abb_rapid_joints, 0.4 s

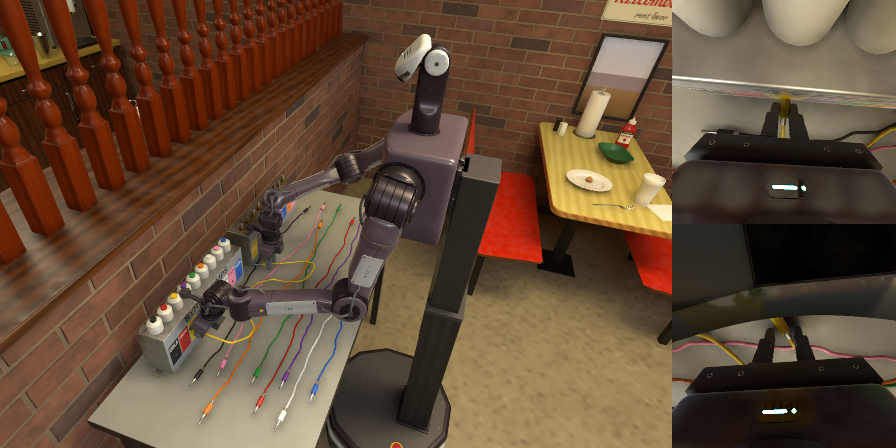R joints 48 3 -63 39 -60 -41 101, 538 -42 793, 5 0 -100, 2 -100 0, 27. L joints 9 7 17 77 -23 -60 7, 572 356 842, 43 1 -90, 3 -100 0, 13. Torso joints 861. Base. Camera -48 1010 1878, 24 -76 -60, -94 -34 5
T_ROB_R: MoveAbsJ [48.2,3.2,-63.4,38.7,-59.9,-41.2,101.4], vmax, fine, tool0;
T_ROB_R: g_MoveTo 26.5;
T_ROB_L: MoveAbsJ [8.6,7.4,17.1,77.1,-23.0,-60.3,7.3], vmax, fine, tool0;
T_ROB_L: g_MoveTo 13.4;
Set_torso [861.1];
Set_base [0.0,0.0,0.0];

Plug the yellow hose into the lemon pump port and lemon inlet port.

T_ROB_R: MoveAbsJ [43.1,17.3,-70.1,68.9,-48.2,-50.2,107.8], vmax, fine, tool0;
T_ROB_L: MoveAbsJ [8.0,7.1,17.5,78.0,-23.4,-61.0,7.5], vmax, fine, tool0;
T_ROB_L: g_MoveTo 0.0;
Set_base [-0.1,0.0,0.0];
